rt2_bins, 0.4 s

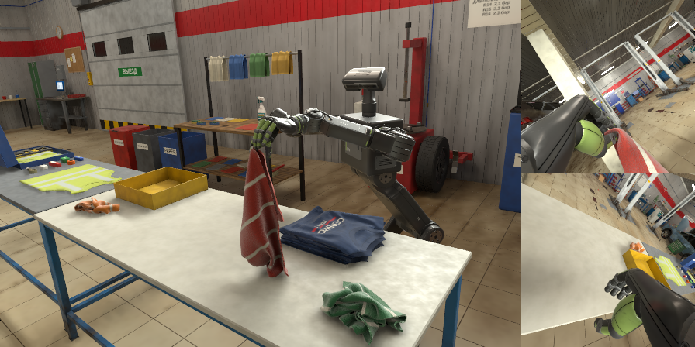R 478 -238 246, 0 -1 -100, 100 0 0, 50, tips 15 14 124, 21 79 125, 4 80 125, -13 80 122, -28 82 109. L 658 430 468, 73 22 -64, -62 -19 -76, 0, tips 16 -34 123, 22 -50 126, 3 -47 126, -12 -47 122, -27 -49 110. Base. Camera 918 1588 729, -22 -93 -29, -97 25 -6

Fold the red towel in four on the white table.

0 128 128 128 128 128 128 122 128 128 128 128 128 128 128 128 128 128 128 128 128 128 128 143 94 168 134 111 119 255 128 128 128 128 128 128 128 128 128 128 128 128 128 128 128 128 128 128
